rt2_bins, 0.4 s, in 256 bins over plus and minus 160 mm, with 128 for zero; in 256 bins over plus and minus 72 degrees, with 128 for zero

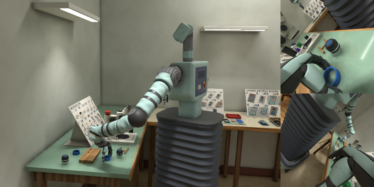R 305 -356 221, 0 0 -100, -17 99 0, 59, tips 12 -10 103, 12 88 104, 5 37 62. L 334 385 17, 0 0 -100, -17 98 0, 60, tips 12 -3 105, 20 -75 106, 5 -75 105. Base. Camera -495 1409 631, 50 -85 -17, -86 -51 2

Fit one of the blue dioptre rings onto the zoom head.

0 128 128 128 128 128 128 67 128 128 128 128 128 128 128 128 128 128 128 128 128 128 128 95 128 125 128 128 131 128 128 133 128 128 128 128
